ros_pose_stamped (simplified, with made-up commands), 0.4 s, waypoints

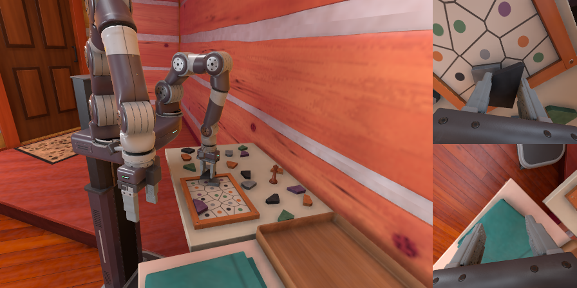R 307 -383 251, -1 0 -100, 1 100 0, 65. L 286 138 68, 0 1 -100, -99 16 0, 42. Base. Camera 608 -771 614, -28 88 -38, 94 32 5
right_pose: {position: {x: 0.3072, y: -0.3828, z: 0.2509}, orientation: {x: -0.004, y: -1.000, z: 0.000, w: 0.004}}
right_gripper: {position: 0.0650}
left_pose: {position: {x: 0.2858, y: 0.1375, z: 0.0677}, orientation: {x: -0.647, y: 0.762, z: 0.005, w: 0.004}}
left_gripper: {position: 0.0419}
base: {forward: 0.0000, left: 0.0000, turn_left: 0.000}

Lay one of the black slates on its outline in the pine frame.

right_pose: {position: {x: 0.3071, y: -0.3830, z: 0.2509}, orientation: {x: -0.004, y: -1.000, z: -0.001, w: 0.004}}
left_pose: {position: {x: 0.3074, y: 0.0448, z: 0.0673}, orientation: {x: -0.539, y: 0.843, z: 0.002, w: 0.001}}
left_gripper: {position: 0.0340}
base: {forward: -0.0002, left: -0.0002, turn_left: 0.000}
